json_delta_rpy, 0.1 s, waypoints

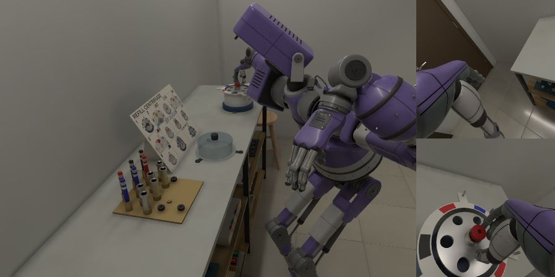R -36 -824 152, 1 0 -100, 27 -96 0, 40, tips 15 22 124, 25 79 126, 6 75 126, -10 40 66. L 332 399 340, 0 0 -100, -92 -39 0, 96, tips 15 12 123, 21 -106 124, 4 -106 125, -13 -107 122. Base. Camera 696 895 731, -25 -86 -45, -95 31 -7

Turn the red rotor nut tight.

{"right": {"position": {"x": 12.7, "y": -25.3, "z": 0.0}, "rotation": {"roll": 0.0, "pitch": 0.5, "yaw": 0.3}, "grip": 0.35, "thumb": {"thumb_x": -0.1, "thumb_y": 0.4, "thumb_z": 0.0}, "index": {"index_x": -1.7, "index_y": -6.9, "index_z": -0.6}, "middle": {"middle_x": -0.6, "middle_y": -4.9, "middle_z": -1.0}, "ring": {"ring_x": 0.0, "ring_y": 0.2, "ring_z": 0.0}}, "left": {"position": {"x": -1.5, "y": 0.6, "z": 0.3}, "rotation": {"roll": -0.1, "pitch": -0.2, "yaw": -0.4}}, "base": {"forward": -0.5, "left": 0.3, "turn_left": -0.1}}
